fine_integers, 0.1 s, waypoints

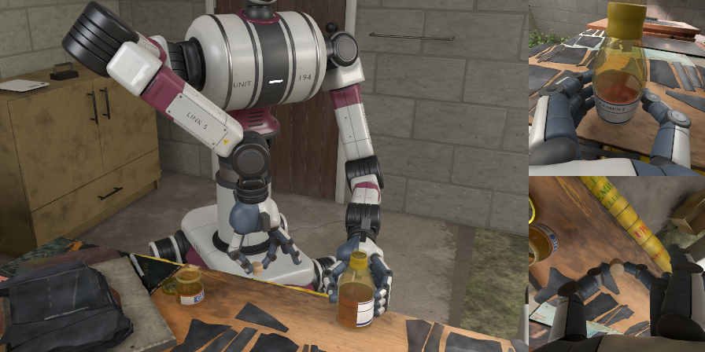R 509 -191 71, 0 5 -100, 1 100 5, 17, tips 0 -18 144, 23 78 145, 0 16 146, -23 78 145. L 667 -64 48, 76 -61 -22, -63 -78 0, 60, tips 0 40 145, 23 -37 147, 0 -37 146, -23 -38 147. Camera 1315 -582 625, -83 42 -38, 45 89 0
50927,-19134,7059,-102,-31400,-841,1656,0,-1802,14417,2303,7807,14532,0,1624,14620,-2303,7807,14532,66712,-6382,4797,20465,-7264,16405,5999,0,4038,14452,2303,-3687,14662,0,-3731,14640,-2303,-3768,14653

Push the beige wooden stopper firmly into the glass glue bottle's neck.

52284,-18107,11859,-38,-31442,-698,216,0,1140,12812,2303,7878,14442,0,-2792,11723,-2303,7878,14442,66692,-6401,4604,20569,-7273,16259,4509,0,592,13474,2303,-1821,14355,0,-1859,14338,-2303,-1796,14337
